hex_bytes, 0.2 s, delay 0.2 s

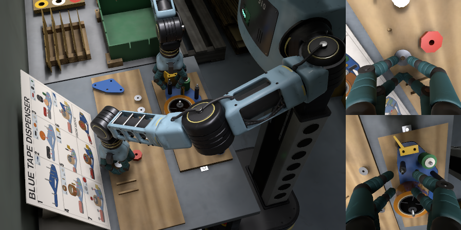R -17 969 885, 0 100 0, 100 -1 9, 33, tips 19 -25 131, 19 24 132, -19 23 131, -19 -23 131. L -174 1034 603, 0 100 1, 99 0 -17, 13, tips 19 14 131, 19 -16 131, -19 -6 131, -19 5 131. Base. Camera 1063, -1 79 61, 100 1 0

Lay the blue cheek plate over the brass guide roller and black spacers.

8D96487CF8047FF5456938008008008008008008008008008008008009B49376F2800800800FFF800800800800800800800800800800800800800800800
